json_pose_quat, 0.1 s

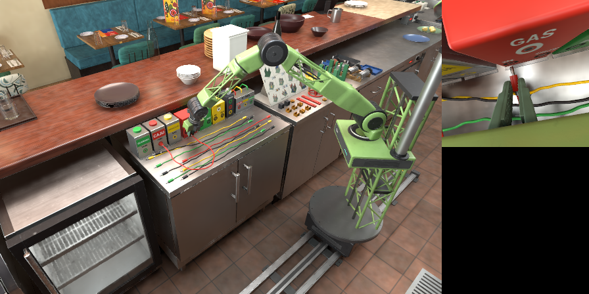R 1048 57 907, 27 -27 -92, -71 -70 0, 12. Base. Camera 756 1445 1913, 6 -79 -61, -100 -7 -1
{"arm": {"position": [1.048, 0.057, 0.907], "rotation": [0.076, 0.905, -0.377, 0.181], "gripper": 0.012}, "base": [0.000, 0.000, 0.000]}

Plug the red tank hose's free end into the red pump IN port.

{"arm": {"position": [1.049, 0.055, 0.907], "gripper": 0.000}}
